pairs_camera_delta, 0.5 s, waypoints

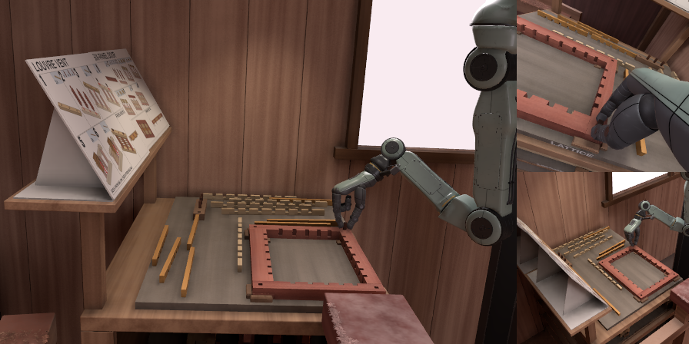R 260 152 1526, -12 99 2, -99 -12 4, 0, tips 21 42 149, 22 68 150, 8 54 76, -14 51 68. Base. Camera 592, 5 -97 -26

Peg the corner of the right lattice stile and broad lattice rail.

position x=+0 y=+0 z=+0 grip=+8 thumb thumb_x=-1 thumb_y=-5 thumb_z=+0 index index_x=-1 index_y=+7 index_z=+0 middle middle_x=+0 middle_y=-1 middle_z=+10 ring ring_x=+0 ring_y=-3 ring_z=+9 | base forward=+0 left=+0 turn_left=+0.0
